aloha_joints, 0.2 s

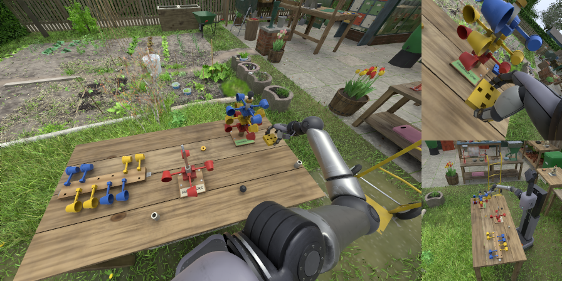R joints 137 125 60 91 -97 -66 -11, 336 -550 111, 7 18 -98, 96 -28 1, 53, tips 13 6 104, 20 72 105, 5 72 105, -8 36 47. Torso joints 757. Base. Head -33 50. Camera 114 -45 645, 54 -35 -77, -54 -84 0
[2.391, 2.174, 1.041, 1.596, -1.692, -1.144, -0.187, 0.66, 0.013, 0.006, 0.104, 0.020, 0.072, 0.105, 0.005, 0.072, 0.105, -0.008, 0.036, 0.047, 0.757, 0.000, 0.000, 0.000, -0.576, 0.871]

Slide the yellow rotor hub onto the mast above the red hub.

[2.323, 2.280, 1.188, 1.905, -1.644, -1.311, -0.214, 0.48, 0.014, 0.022, 0.103, 0.020, 0.064, 0.105, 0.005, 0.063, 0.104, -0.008, 0.036, 0.047, 0.757, 0.000, 0.000, 0.000, -0.573, 0.871]
